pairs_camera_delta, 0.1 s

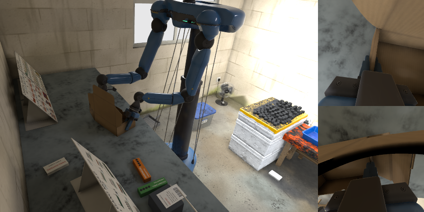R -395 17 1499, -8 86 51, -75 -39 53, 0. L -221 145 1392, -41 91 8, -75 -39 53, 12. Base. Camera 1739, 8 -85 -52

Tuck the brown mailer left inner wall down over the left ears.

R: position x=+0 y=+8 z=+6 rotation rx=+0.6 ry=+0.5 rz=-0.6 grip=+5 | L: position x=-1 y=+17 z=+8 rotation rx=+0.4 ry=+0.3 rz=-0.3 grip=-3 | base forward=+0 left=+0 turn_left=+0.0
